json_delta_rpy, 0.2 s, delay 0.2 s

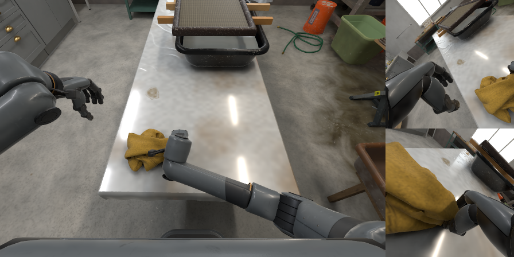R 485 64 745, 1 0 -100, 100 2 1, 0, tips 16 34 124, 24 51 125, 6 50 126, -13 48 121. L 480 303 1005, 0 -1 -100, -100 4 0, 47, tips 17 -15 124, 26 -78 124, 6 -79 125, -15 -78 121. Base. Head 0 55. Camera 122 0 1405, 57 0 -82, 0 -100 0

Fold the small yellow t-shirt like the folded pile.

{"right": {"position": {"x": 2.1, "y": -2.9, "z": 21.3}}}
